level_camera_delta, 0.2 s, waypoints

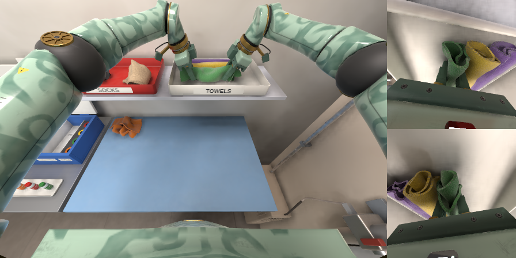R 136 278 537, -38 90 20, 0 22 -98, 23. L -2 274 531, 35 92 20, 0 -21 98, 18. Base. Head 0 50. Camera 1474, 0 77 64, 100 0 0

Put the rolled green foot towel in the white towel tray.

R500498502499501499514 L500498502500500500517 B500500500 E500497
